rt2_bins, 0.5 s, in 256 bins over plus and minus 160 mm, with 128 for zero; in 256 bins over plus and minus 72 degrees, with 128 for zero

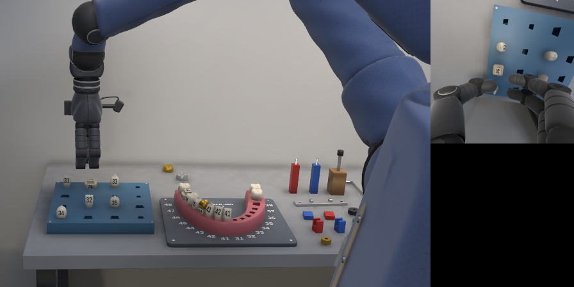R 806 -555 887, 0 0 -100, -53 85 0, 18, tips 0 -21 159, 15 19 160, -15 19 160. Base. Camera 94 777 1420, 27 -92 -30, -95 -31 7

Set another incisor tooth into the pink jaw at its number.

0 155 131 110 128 128 159 227 128 128 128 128 128 128 128 128 128 128 128 128
